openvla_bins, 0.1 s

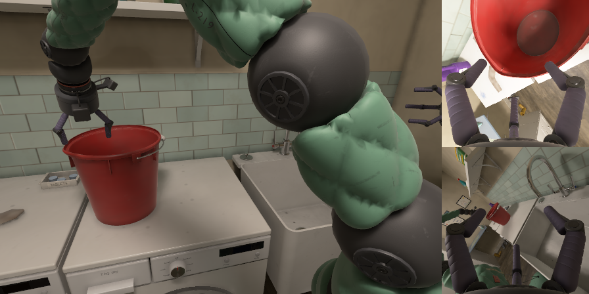R 636 -140 816, -89 -12 44, 45 -12 88, 102. L -358 -40 641, -25 64 73, 97 21 14, 102. Camera 1393, 2 -92 -39

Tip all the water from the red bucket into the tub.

128 128 128 128 128 128 255 123 129 129 124 126 129 255
